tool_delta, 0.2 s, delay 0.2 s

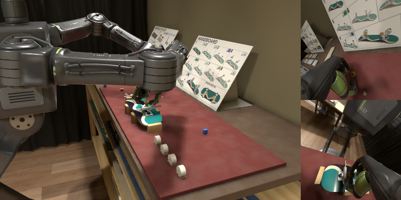R -17 347 843, 0 100 0, -100 0 5, 6, tips 17 32 106, 18 61 108, 6 45 63, -10 43 56, -22 42 51. L 50 392 1188, 0 100 -1, -49 0 -87, 16, tips 17 -25 106, 17 -69 108, 6 -43 74, -10 -40 66, -21 -39 60. Base. Camera 425, 0 36 93, 100 1 0

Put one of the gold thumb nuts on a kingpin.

R500499500500500547494t500503499i501493497m500500500r500499501l500500500 L500500500500500500499t500500500i500500500m500500499l500500500 B500500500
